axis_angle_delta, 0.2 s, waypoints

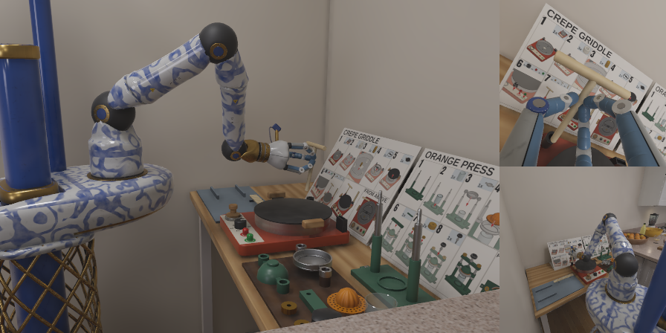R 593 -217 197, 91 -37 -18, -37 -93 3, 6, tips 0 -16 146, 6 6 143, -7 6 143. Base. Camera -349 -1110 462, 60 77 -22, 79 -62 0

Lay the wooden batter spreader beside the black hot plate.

position: 0.1 0.0 -0.6; rotation: 0.44 -0.89 -0.06 2.9; gripper: 0.0; thumb: 0.0 0.7 -0.3; index: -0.4 -0.5 -0.3; middle: 0.3 -0.4 -0.2
base: 0.0 0.0 0.0
